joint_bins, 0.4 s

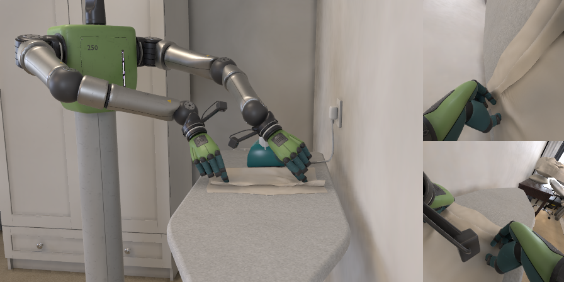R joints 75 8 -99 72 32 -66 124, 676 53 894, 26 33 -91, 84 -54 4, 8, tips 15 30 124, 15 64 125, 6 44 74, -10 40 67, -21 39 59. L joints 79 17 -103 44 46 -37 19, 810 210 893, 29 48 -83, -88 48 -3, 10, tips 14 -30 124, 15 -66 125, 7 -44 74, -10 -40 66, -21 -39 59. Camera 1581 -724 1219, -76 62 -18, 63 78 -1

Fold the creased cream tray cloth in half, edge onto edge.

128 128 129 126 129 130 126 68 128 122 128 128 132 128 128 128 128 128 128 128 128 128 128 127 123 129 118 133 131 121 67 129 133 128 128 123 128 128 128 128 128 128 128 128 128 128
